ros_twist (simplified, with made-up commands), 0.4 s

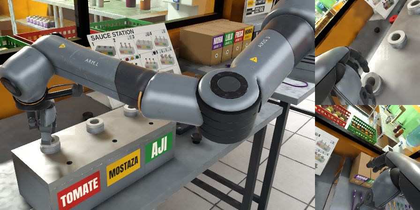R 432 -396 466, -1 0 -100, 90 -43 -1, 96, tips 17 -13 122, 29 106 123, 6 107 125, -18 107 121. L 501 530 152, 0 0 -100, -79 61 0, 14, tips 17 -25 108, 26 -68 109, 6 -43 75, -13 -40 66. Base. Camera -67 907 543, 51 -74 -43, -82 -58 3

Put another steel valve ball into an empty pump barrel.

right_twist: {linear: {x: 0.000, y: 0.000, z: 0.000}, angular: {x: 0.00, y: 0.00, z: 0.00}}
right_gripper: {position: 0.096}
right_thumb: {thumb_x: 0.000, thumb_y: 0.000, thumb_z: 0.000}
right_index: {index_x: 0.000, index_y: 0.000, index_z: 0.000}
right_middle: {middle_x: 0.000, middle_y: 0.000, middle_z: 0.000}
right_ring: {ring_x: 0.000, ring_y: 0.000, ring_z: 0.000}
left_twist: {linear: {x: 0.022, y: -0.157, z: 0.043}, angular: {x: 0.00, y: 0.00, z: -0.09}}
left_gripper: {position: 0.015}
left_thumb: {thumb_x: 0.000, thumb_y: 0.000, thumb_z: 0.000}
left_index: {index_x: 0.000, index_y: 0.000, index_z: 0.000}
left_middle: {middle_x: 0.000, middle_y: 0.000, middle_z: 0.000}
left_ring: {ring_x: 0.000, ring_y: 0.000, ring_z: 0.000}
cmd_vel: {linear: {x: 0.000, y: 0.000}, angular: {z: 0.000}}
